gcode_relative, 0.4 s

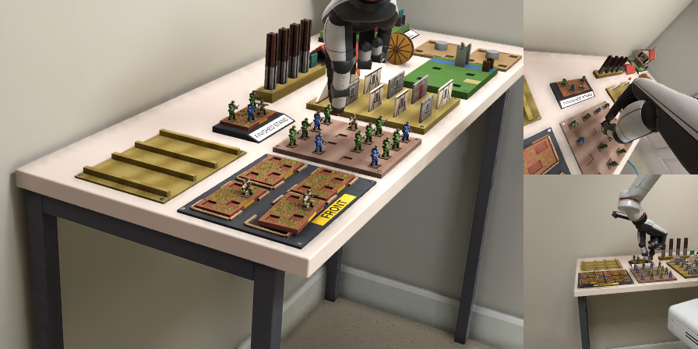R 572 -22 80, 0 -4 -100, 24 -97 4, 0, tips 21 51 177, 23 80 178, 9 62 98, -14 58 87, -30 57 79. Camera 427 1264 501, 18 -90 -40, -98 -22 5

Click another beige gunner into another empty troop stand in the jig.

G91 G1 X31.3 Y81.0 Z1.3
